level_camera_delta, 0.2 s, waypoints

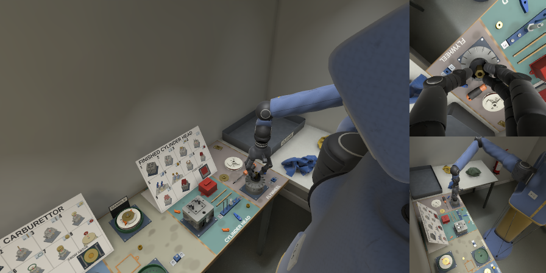R 246 911 931, -1 100 0, -100 -1 -4, 22, tips 0 -23 177, 15 22 178, -15 22 178. Camera 1042, -2 59 81, 100 3 0

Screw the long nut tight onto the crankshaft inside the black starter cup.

R500500502501452500501t500500500i500500500m500500500
